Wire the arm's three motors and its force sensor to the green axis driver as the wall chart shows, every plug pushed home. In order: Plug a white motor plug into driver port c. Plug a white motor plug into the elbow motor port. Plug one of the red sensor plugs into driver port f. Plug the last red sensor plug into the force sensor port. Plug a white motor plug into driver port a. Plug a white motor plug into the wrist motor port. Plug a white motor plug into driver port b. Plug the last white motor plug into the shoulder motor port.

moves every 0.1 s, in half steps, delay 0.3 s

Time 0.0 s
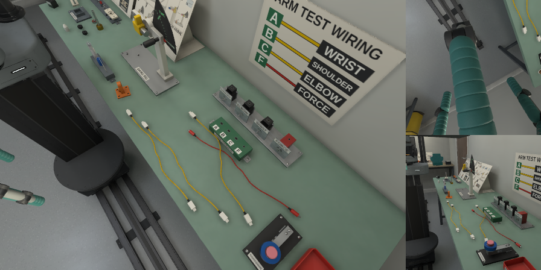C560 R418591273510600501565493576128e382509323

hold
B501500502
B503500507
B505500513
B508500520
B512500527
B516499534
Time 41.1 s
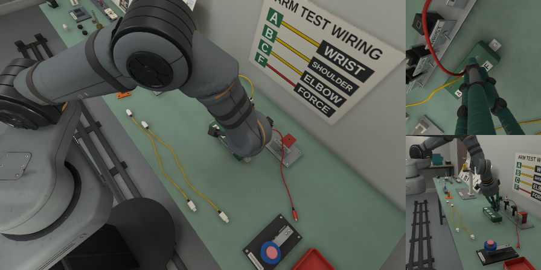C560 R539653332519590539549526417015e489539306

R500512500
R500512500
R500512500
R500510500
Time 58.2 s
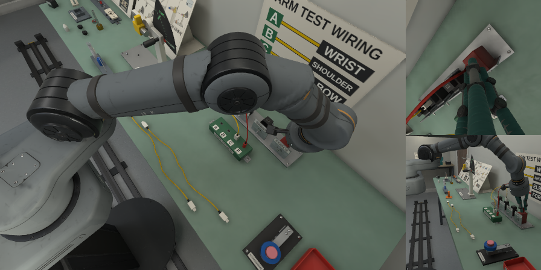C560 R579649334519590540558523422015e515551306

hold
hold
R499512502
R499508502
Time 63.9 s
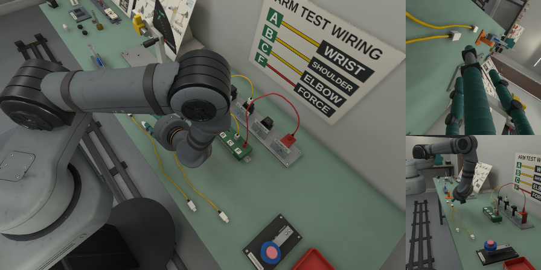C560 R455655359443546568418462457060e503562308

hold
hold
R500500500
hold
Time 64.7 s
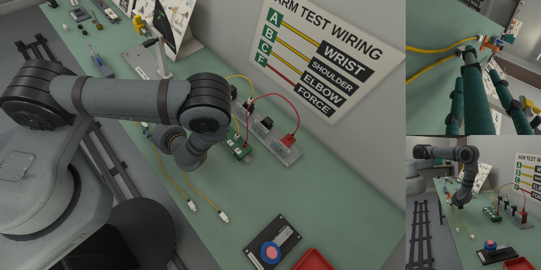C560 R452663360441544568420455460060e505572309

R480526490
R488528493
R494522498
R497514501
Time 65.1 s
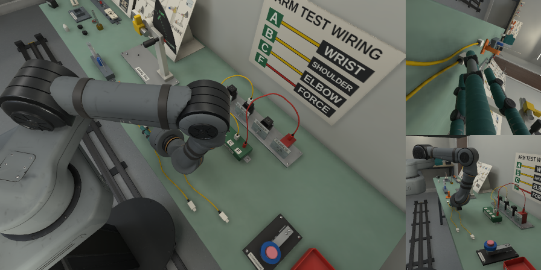C560 R449666358441544568420455460036e504574307

R501510503499498497500
hold
R502508505499500497490
R503508503499502497490
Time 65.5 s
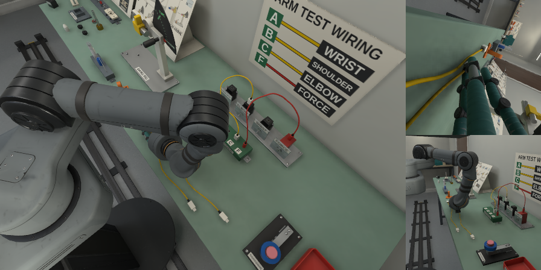C560 R448669357441543568421454460026e504579306

R503508503499502497490
R503508503500500496490
R501508503500498496490
R501508503499500497490
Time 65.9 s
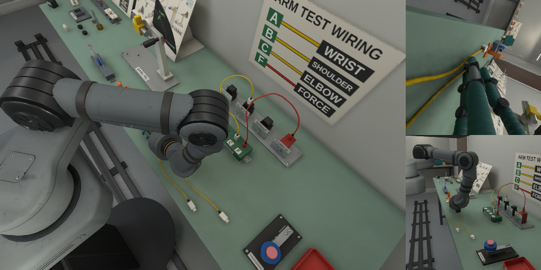C560 R448669358441543568421454460020e504579306

R501504503499500497490
R501496503
R501484503
R502468501
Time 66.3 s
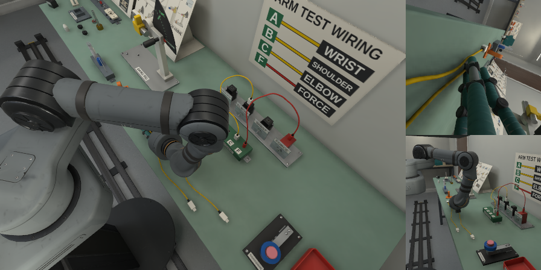C560 R448669358441543568421454460019e504579306

R500466500
R500480500
hold
R500500500
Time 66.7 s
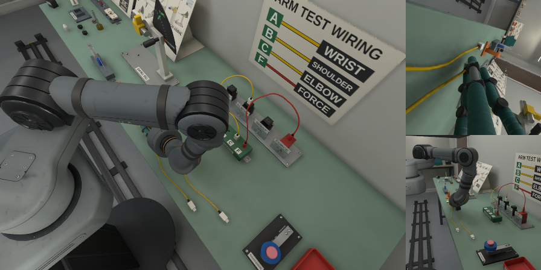C560 R448666358441545567420455460019e504574307

hold
R500498500501498498500
R504496500500496494500
R512488496499490485500
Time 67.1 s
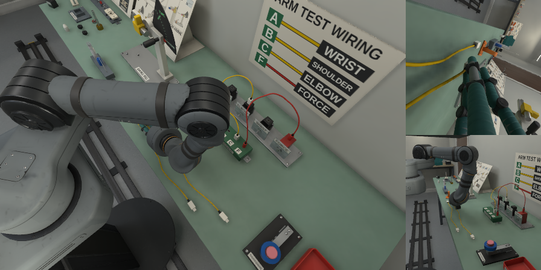C560 R448663358441544568420455460019e504572307

R524478494498480471500
R533468491497472463500
R538464490494468457500
R540464491495468456500e437394538
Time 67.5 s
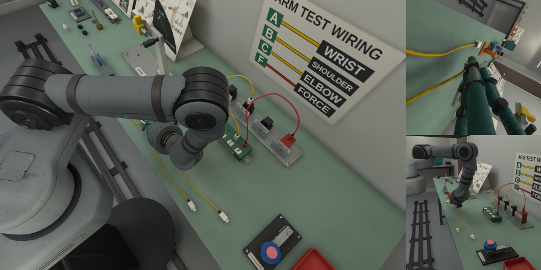C560 R450661357442550564419462456019e503568308

R540464491498468454500
R540464489498468454500
R545468489495468456500
R551476489495468456500
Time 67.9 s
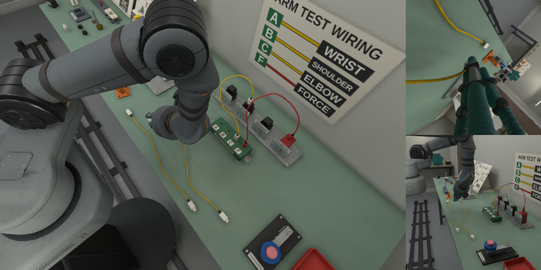C560 R458654355448570549423486438019e493546317

R555484489495468456500
R560488488496468454500
R562490487496468454500
R562490487496468454500
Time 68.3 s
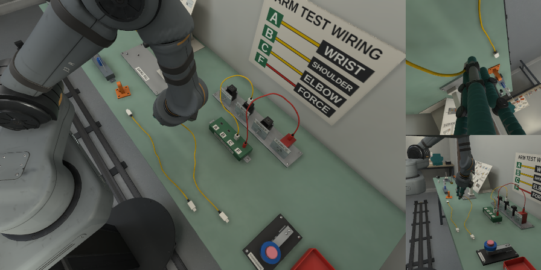C560 R468647353464586536439508421019e478529322

R562490487494468453500
R562488489495468451500
R562488489496468454500
R562488487496468454500
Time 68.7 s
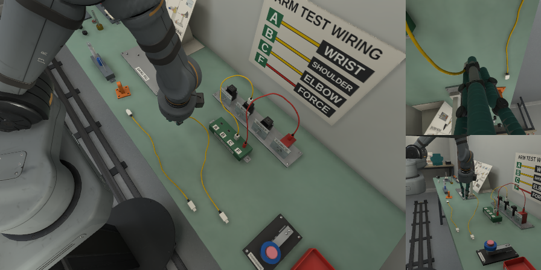C560 R481645350488595528465522409019e467522323

R562488487496470454500
R564490494496472454500
R564498505496476460500
R571512520496482471500
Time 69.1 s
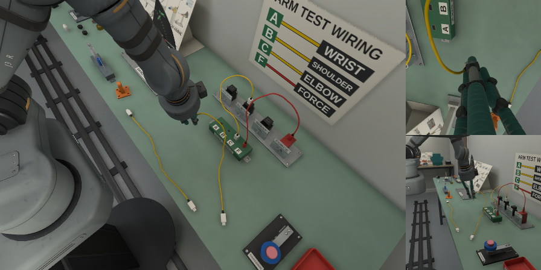C560 R495643347514595526496527404019e456521321

R577530541
R567544548500498496500
R549550540
R527542525
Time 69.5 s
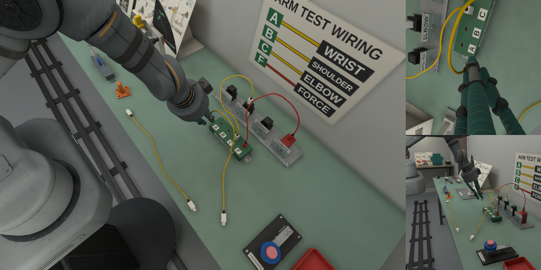C560 R509644349533590527518522404019e450529317

R511524510
R502512505
R501506503
hold
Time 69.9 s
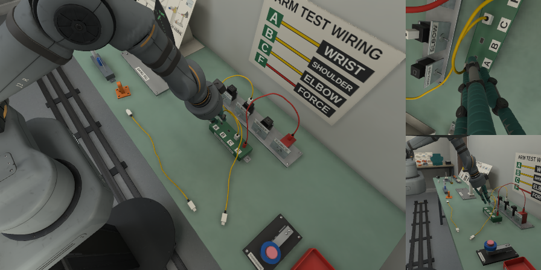C560 R518653357534590527519521404019e459539324

hold
hold
R498502499502500501500
R498506499
R501510498502502501500
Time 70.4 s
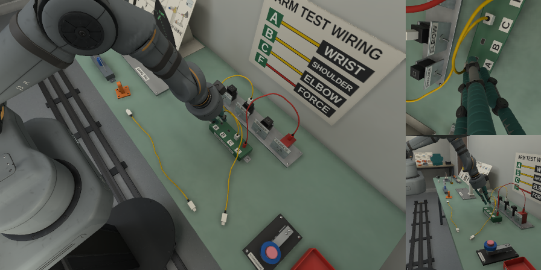C560 R519654357534590527519522404019e460541324

R503510499
R500510500
R498512499
R500510500
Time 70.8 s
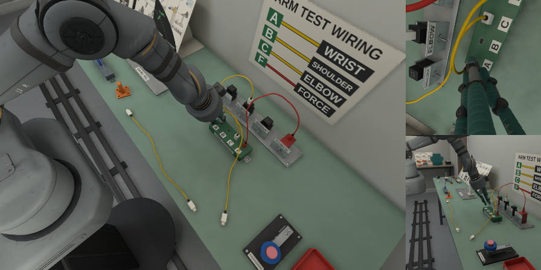C560 R519655357534590528517523404019e460542323

R501510498
R501510498
R500512500
R499512502
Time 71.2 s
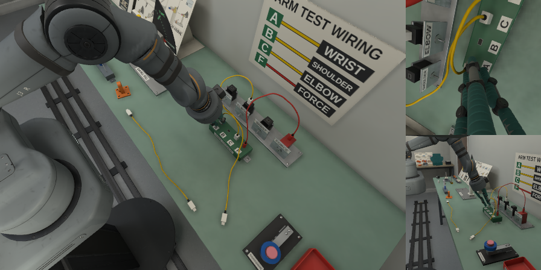C560 R518658357534590528518523404019e460544323

R499516502
R498520499
R498524499
R498526499
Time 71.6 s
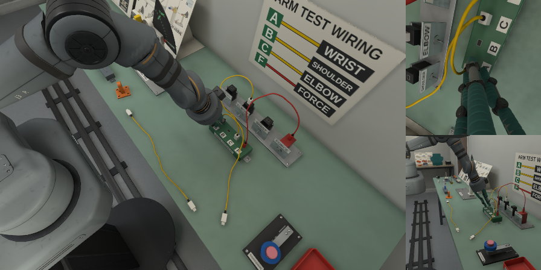C560 R519659356535589528518524404019e459546323

R497524501
R496518499
hold
R496516499
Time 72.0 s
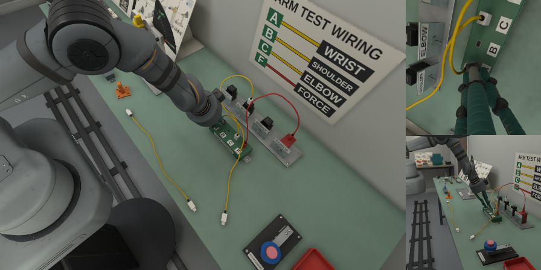C560 R519661356535589529518524405019e459548322

R496512500
R497508501
R497502501
R498500499
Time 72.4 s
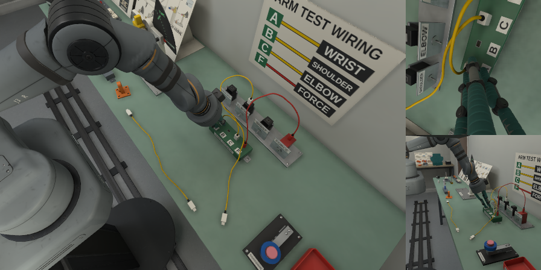C560 R519661356535589529518524405019e459548322

R498498499
R498496499
hold
hold
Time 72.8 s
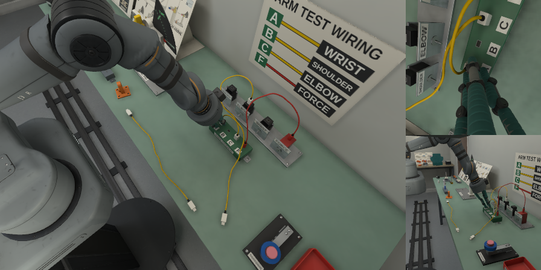C560 R519660357534590528518523404019e460547323

hold
R498500499
hold
hold
hold
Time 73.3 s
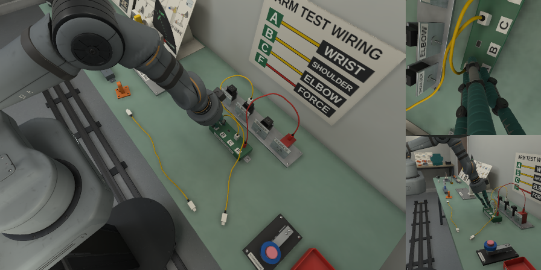C560 R519660357534590528517523404019e460547323

R500500500500500500500
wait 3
R500500500500500500510
R500500500500500500509
hold
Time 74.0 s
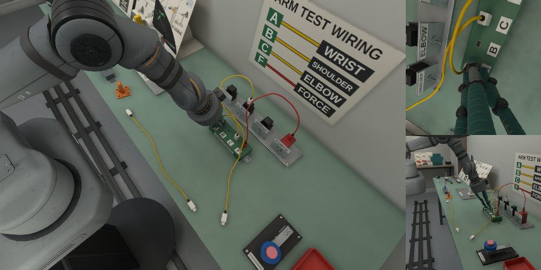C560 R519660357534590528518523404019e460547323

hold
R500500500
R498494499
R494484498
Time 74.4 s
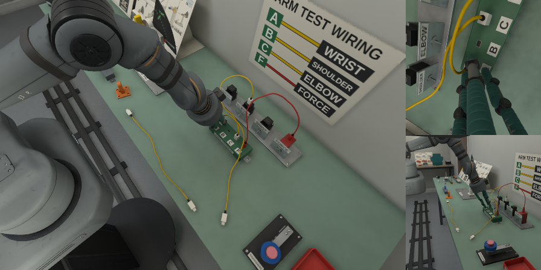C560 R519660357534590528518523404028e460547323

R491468495
R490452492
R487440489
R484430486
R478416483
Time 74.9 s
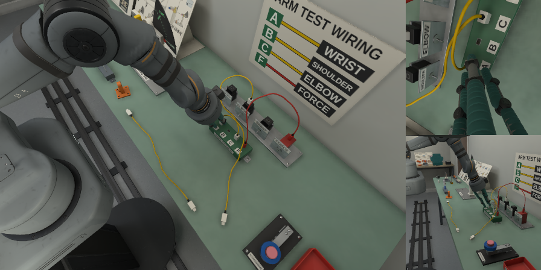C560 R518657356534590528518523404028e458544322

R475404480499498502500
R472396477
R472394477
R472396477
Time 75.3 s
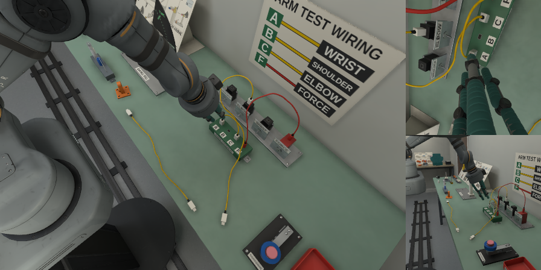C560 R514641353535589528518523404028e453530320

R474402473497500503500
R482426461488496508500
R495452445479492516500
R509480424468488522500
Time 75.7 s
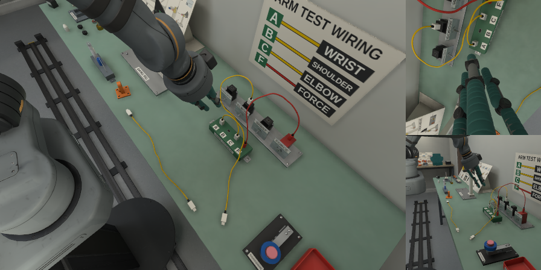C560 R509618348535589529518523405028e442511317

R517498413462486527500
R519518413458486527500
R518534417458484527500
R520548424458484527500
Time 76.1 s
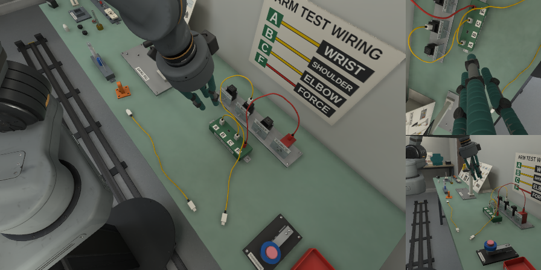C560 R507607337525595518522512403028e440504316

R521558427458484527500
R520564429457484525500
R519564430457484525532
R517562432459484525500
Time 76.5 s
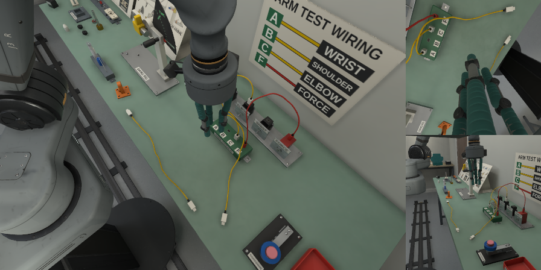C560 R510612322508600494532492405028e457508318

R517564432459484525500
R515568437459484523500e584590531
R511570442459484523500e577602533
R505572446459482523500e570612535
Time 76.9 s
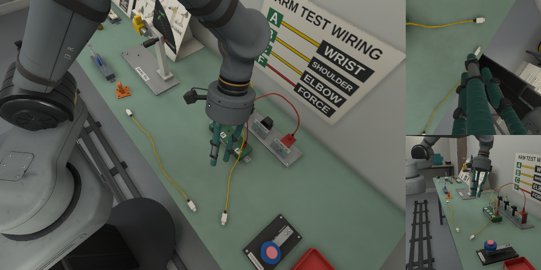C560 R514626305489591460548470417032e479520324

R505574446459482523500e563620532
R507574447461484524500
R506574449464484523500
R504570461472486517500
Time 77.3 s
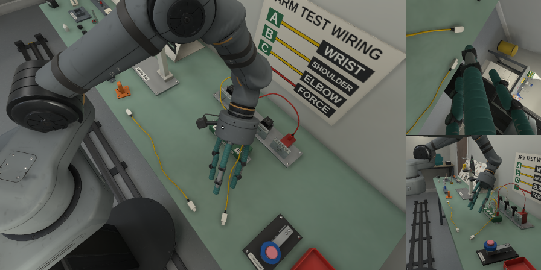C560 R516641292479572434563458435060e496542330

R501564475481490512500
R502544490492494505500
R501524498
R502508501
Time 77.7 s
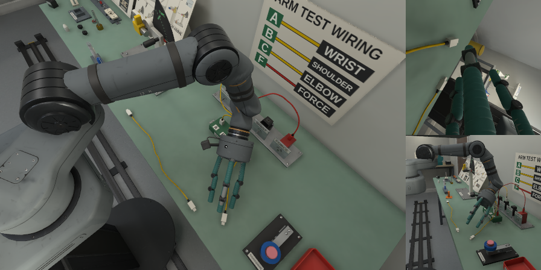C560 R517656281477548415577455454060e507569334

hold
hold
R500500500500500500500
hold
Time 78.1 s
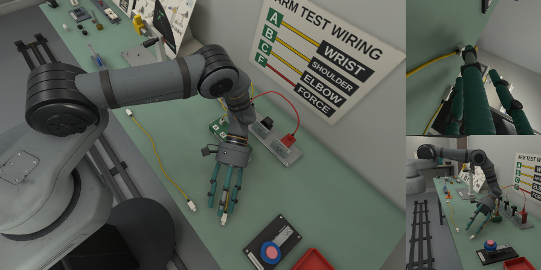C560 R518663280478544413579455458060e509577335

R500502500500500500466
R503504499
R508508495
R517516489
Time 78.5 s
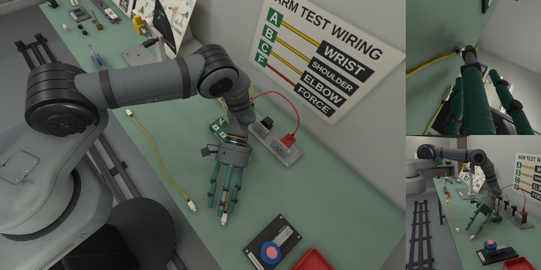C560 R518663280478544413579455458060e509577335

R523524485499502497500
R517530487
R507530492500500500500
R501520496
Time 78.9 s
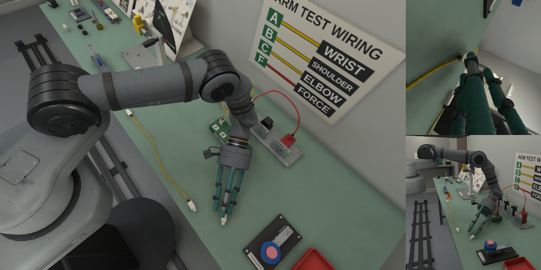C560 R520665278478544413579455458031e510580333

R500510500
hold
R501508498503498499490
R501508498503498499490
